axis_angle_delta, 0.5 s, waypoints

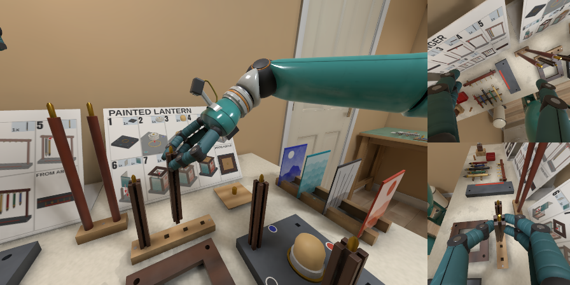R 434 97 185, -37 69 -62, 88 47 0, 11, tips 0 -13 144, 12 15 146, -12 15 146. L 415 420 376, -1 0 -100, 1 -100 0, 126, tips 0 75 145, 12 -74 147, -12 -74 147. Base. Camera 201 8 291, 95 7 -29, 8 -100 0

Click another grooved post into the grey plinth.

right position: 2.9 -16.3 3.0; rotation: 0.16 -0.08 -0.98 2.6; gripper: 0.0; thumb: 0.0 2.8 -1.6; index: 0.0 -2.3 -1.1; middle: 0.0 -2.3 -1.1
left position: 0.0 -0.1 0.0
base: 0.0 0.0 0.0
